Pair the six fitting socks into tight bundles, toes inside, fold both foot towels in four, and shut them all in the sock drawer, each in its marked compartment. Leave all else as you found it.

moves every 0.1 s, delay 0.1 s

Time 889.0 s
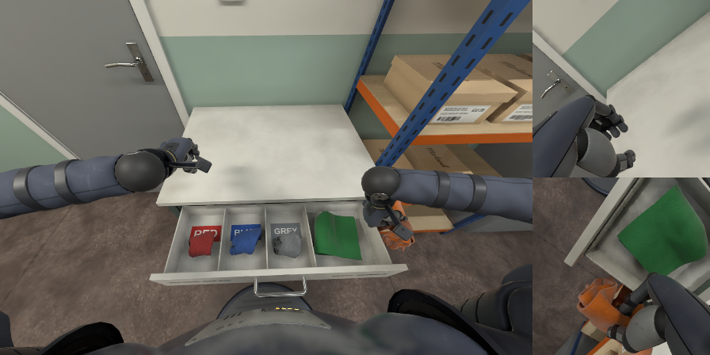C552 R595623305591542504458591499004t515528625i521548625m508548625r487547622l472549609e630560280 L447600341498595531506531405027t515474624i521433625m504432625r488432622l472431609e374556272 E495552

R487503499500500499500
R487503499
R487504499
R488505500
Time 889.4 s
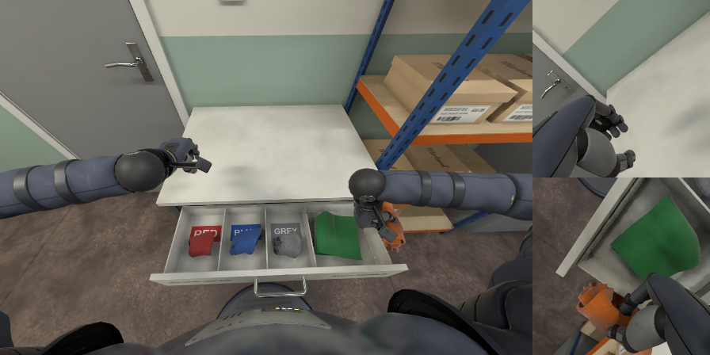C552 R589625305591541504459591499004t515528625i521548625m508548625r487547622l472549609e626562286 L447600341498595531506531405027t515474624i521433625m504432625r488432622l472431609e374556272 E495552

R489505500
R489506499
R489506499
R489506500
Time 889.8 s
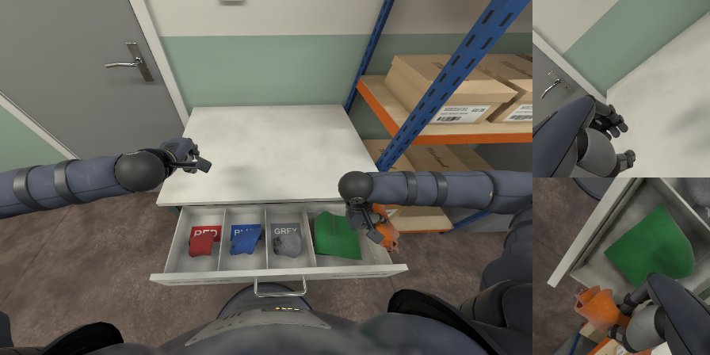C552 R584628305591541504459591499004t515528625i521548625m508548625r487547622l472549609e623565290 L447600341498595531506531405027t515474624i521433625m504432625r488432622l472431609e374557272 E495552

R490506500500500501500
R491506500
R491506499e492502509
R491506499
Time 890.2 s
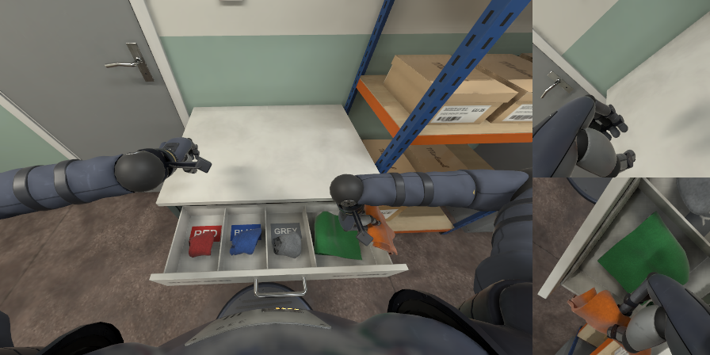C552 R580630305591542504458591499004t515528625i521548625m508548625r487547622l472549609e620567294 L447600341498595531506531405027t515474624i521433625m504432625r488432622l472431609e374556272 E495552

R492506500500500501500
R493507500
R494507500500500502500
R494506499
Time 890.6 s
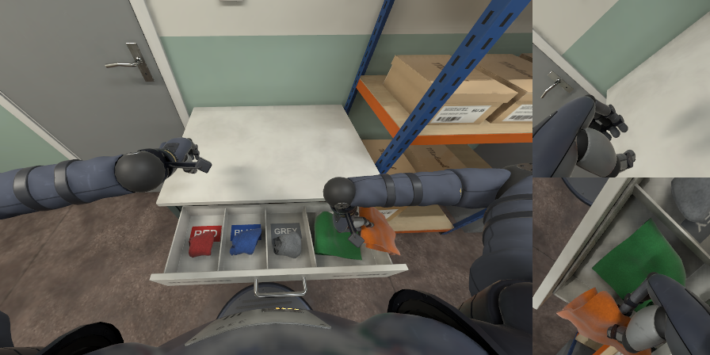C552 R576633305590543504457590499004t515528625i521548625m508548625r487547622l472549609e617568296 L447600341498595531506531405027t515474624i521433625m504432625r488432622l472431609e374557272 E495552

R494506500500500501500
R495506500500500501500
R497503500
R499501500
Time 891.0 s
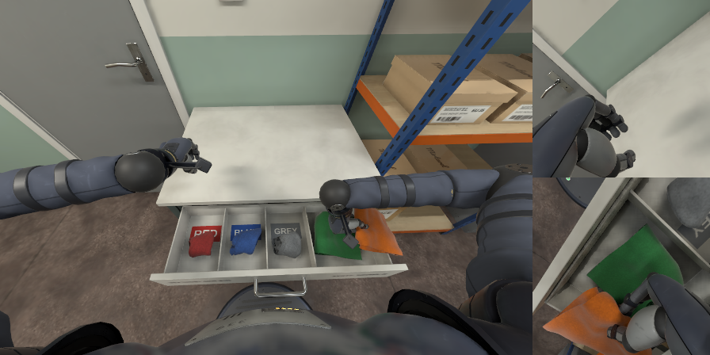C552 R574636305589545504455589499004t515528625i521548625m508548625r487547622l472549609e616570297 L447600340498595531506531405027t515474624i521433625m504432625r488432622l472431609e374557272 E495552

hold
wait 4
R499501499
R497503499499500501500
R496504500
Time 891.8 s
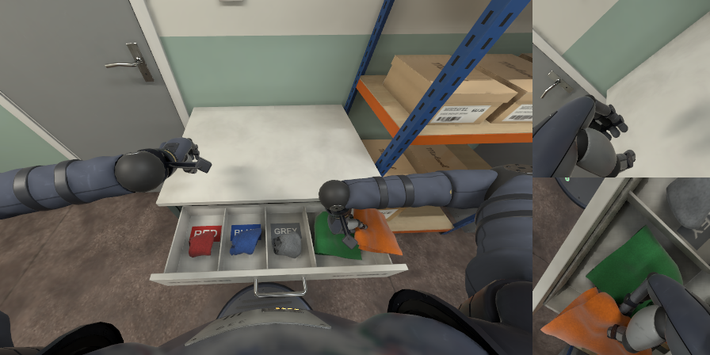C552 R573637305589545504455589499004t515528625i521548625m508548625r487547622l472549609e616570297 L447600341498595531506531405027t515474624i521433625m504432625r488432622l472431609e374557272 E495552

R496504500500500501500
R496504500500500501500
R496503499500500502500
R496503499
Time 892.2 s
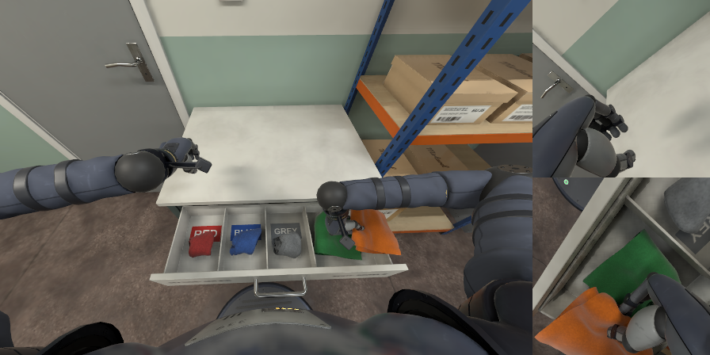C552 R572638305588547504453588498004t516528625i521548625m508548625r487547622l472549609e615571297 L447600341498595531506531405027t515474624i521433625m504432625r488432622l472431609e374557272 E495552

R496503499500500501500
R495503500500500501500
R495503500500500501500
R495503499499500501500
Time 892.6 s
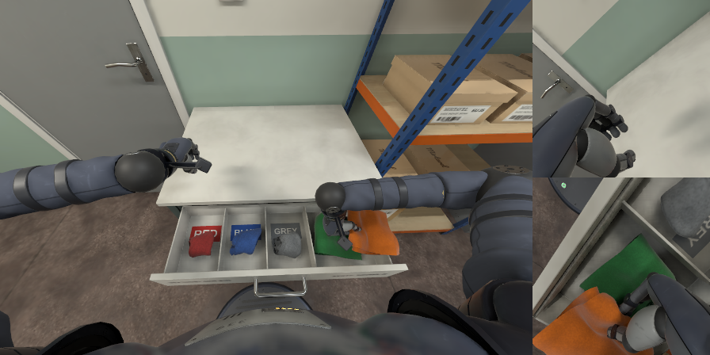C552 R570640304587549504451587498004t515528625i521548625m508548625r487547622l472549609e614572298 L447600341498595531506531405027t515474624i521433625m504432625r488432622l472431609e374557272 E495552

R495502499499500502500
R495502500500500502500
R495502500500500502500
R495501500
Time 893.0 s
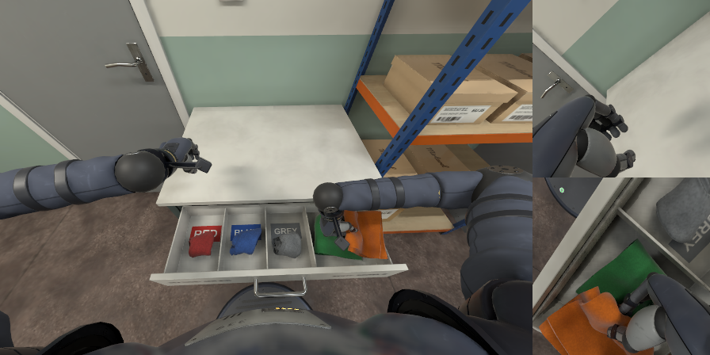C552 R567641304586551503449586498004t516528625i521548625m508548625r487547622l472549609e613573299 L447600341498595531506531405027t515474624i521433625m504432625r488432622l472431609e374557272 E495552

R495501500500500501500
R495502500500500502500
R495502500500500502500
R495501499500500502500
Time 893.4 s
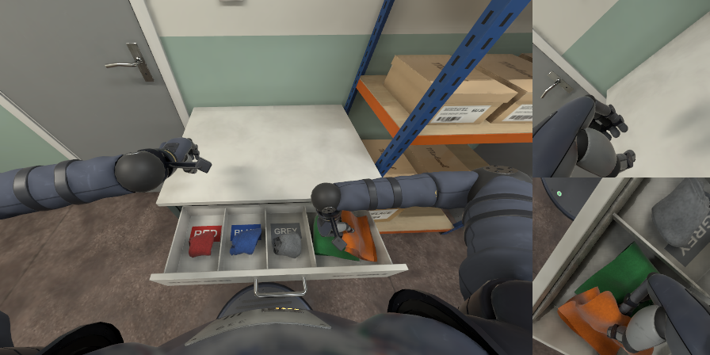C552 R565642304584553503447585498004t516528625i521548625m508548625r487547622l472549609e612574299 L447600341498595531506531405027t515474624i521433625m504432625r488432622l472431609e374557272 E495552

R494501499
R494501500500500502500
R495500500500500502500
R495500500500500503500
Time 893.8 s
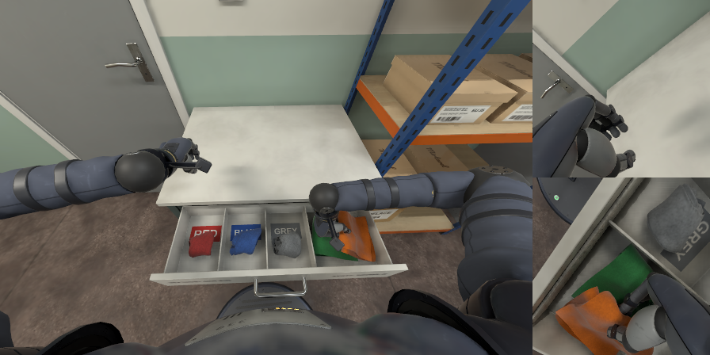C552 R563642304583556503444583498004t516529625i521548625m508548625r487547622l472549609e612574300 L447600340498595531506531405027t515474624i521433625m504432625r488432622l472431609e374557272 E495552

R495500500500500504500
R495500500500500505500
R495500499500500505500
R495500499499500505500
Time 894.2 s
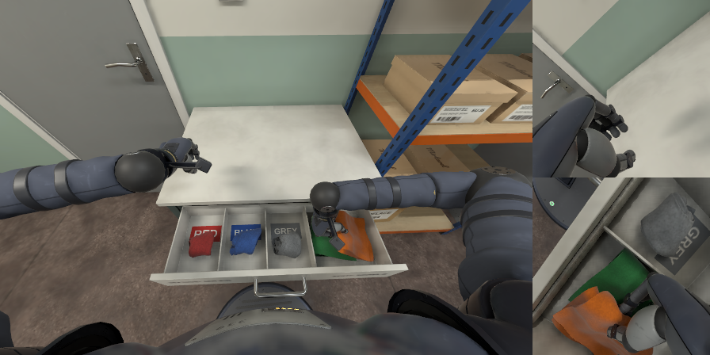C552 R560643304579561503439579498004t516529625i521548625m508548625r487547622l472549609e613574299 L447600341498595531506531405027t515474624i521433625m504432625r488432622l472431609e374557272 E495552

R495500500499500505500
R496499500500500505500
R496499499500500505500
R497500500
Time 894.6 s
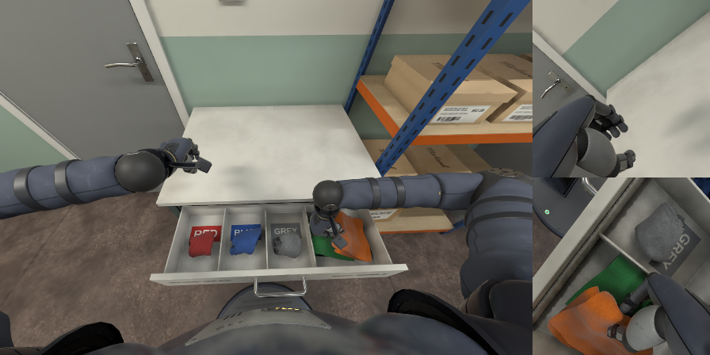C552 R558643304575567503433575497004t516529625i521548625m508549626r487547622l472549609e614574297 L447600340498595531506531405027t515474624i521433625m504432625r488432622l472431609e374557272 E495552

R498500500500500501500
R499500500500500501500
hold
hold
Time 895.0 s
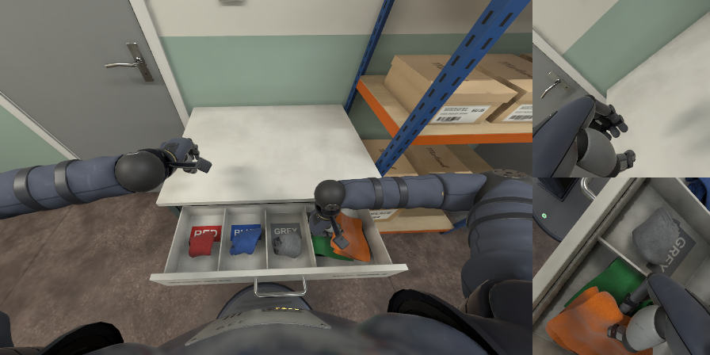C552 R557643304573568503432573497004t516529625i521548625m508549626r487547622l472549609e615574297 L447600340498595531506531405027t515474624i521433625m504432625r488432622l472431609e374557272 E495552

hold
R500499500500500501500
R500498500500500502500
R501497500500500504500
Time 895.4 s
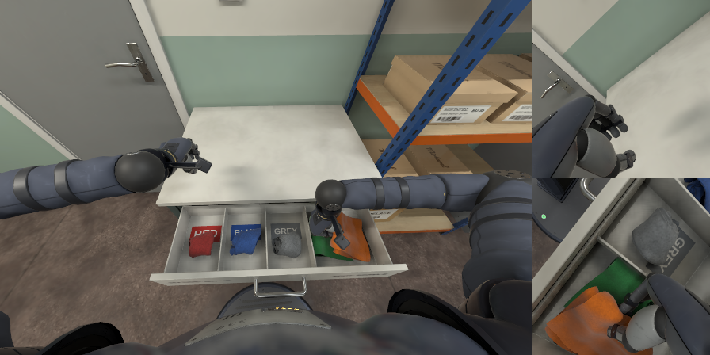C552 R557643304572569503431572497004t516529625i521548625m508549626r487547622l472549609e615573296 L447600340498595531506531405027t515474624i521433625m504432625r488432622l472431609e374557272 E495552

R501497500500500505500
R500498500500500505500
R500498500500500505500
R500498500499500506500
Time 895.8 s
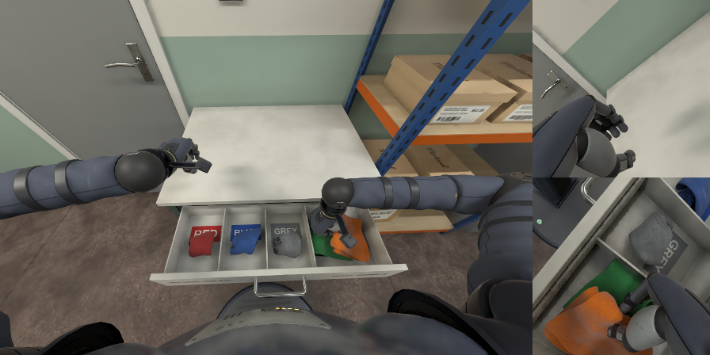C552 R557642304566575503425566497004t516529625i521549625m508549626r487547622l472549609e619572293 L447600341498595531506531405027t515474624i521433625m504432625r488432622l472431609e374557272 E495552

R500498500499500506500
R500499500500500506500
R500499500500500507500
R499499500500500507500
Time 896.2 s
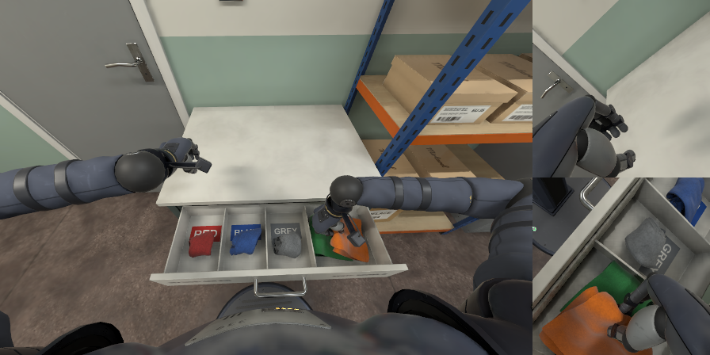C552 R557642304559581502419559497004t516530625i521549625m508549626r487547622l472549609e623570289 L447600341498595531506531405027t515474624i521433625m504432625r488432622l472431609e374557272 E495552

R499499500500500506500
R498500500500500506500
R498501500499500507500
R498501500499500507500
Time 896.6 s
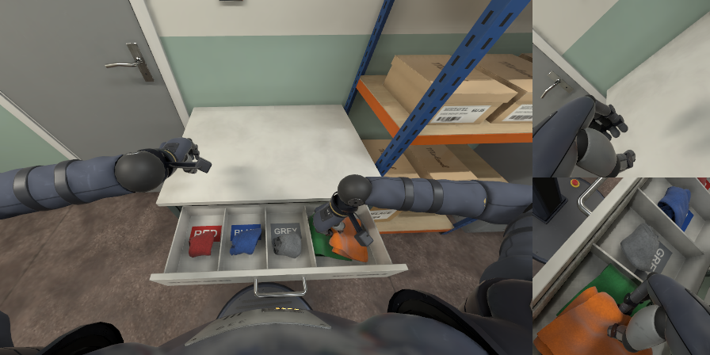C552 R556642304551586502414551496004t516530625i521549625m508550626r487547622l472549609e626569285 L447600341498595531506531405027t515474624i521433625m504432625r488432622l472431609e374557272 E495552

R499500500500500506500
R499501500500500506500
R498501499500500506500
R499502499500500506500
